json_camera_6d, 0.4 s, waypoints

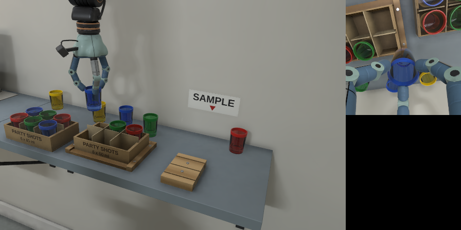R -231 -82 791, -5 91 41, -47 -38 80, 41, tips 0 -29 146, 25 13 146, -25 14 146. Base. Camera 405, 5 -92 -39
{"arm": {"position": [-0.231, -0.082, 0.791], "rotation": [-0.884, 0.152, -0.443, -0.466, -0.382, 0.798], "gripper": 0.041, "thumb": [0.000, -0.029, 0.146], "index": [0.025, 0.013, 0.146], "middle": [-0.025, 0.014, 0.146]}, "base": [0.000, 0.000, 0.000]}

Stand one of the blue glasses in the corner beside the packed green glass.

{"arm": {"position": [-0.203, -0.056, 0.766], "rotation": [-0.919, 0.124, -0.375, -0.392, -0.387, 0.834], "gripper": 0.026, "thumb": [0.000, -0.019, 0.143], "index": [0.010, 0.006, 0.140], "middle": [-0.010, 0.006, 0.140]}, "base": [0.000, 0.000, 0.000]}
